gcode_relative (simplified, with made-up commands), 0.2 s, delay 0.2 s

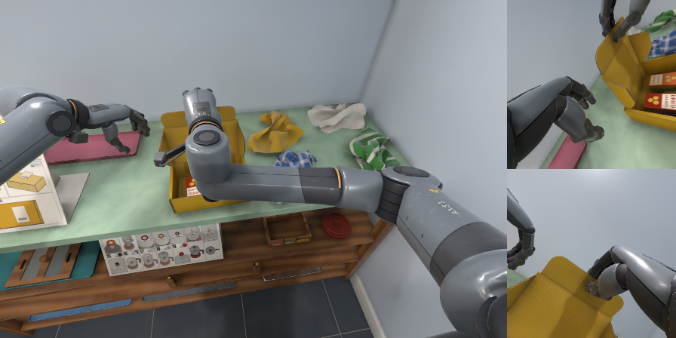R 643 28 1057, 73 2 -68, 68 1 73, 0, tips 16 41 123, 24 56 124, 6 55 126, -13 57 122. L 657 201 991, 16 -14 -98, -74 63 -21, 48, tips 16 -15 124, 26 -78 125, 6 -79 125, -15 -79 121. Base. Camera 125 -15 1395, 67 -13 -73, -19 -98 0

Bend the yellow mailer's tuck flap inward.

T1 G91 G1 X4.4 Y0.4 Z-17.8 A0.2 B-9.7 C-0.2 S0.0
T2 G91 G1 X0.0 Y0.0 Z0.0 A0.0 B0.0 C0.0 S47.8
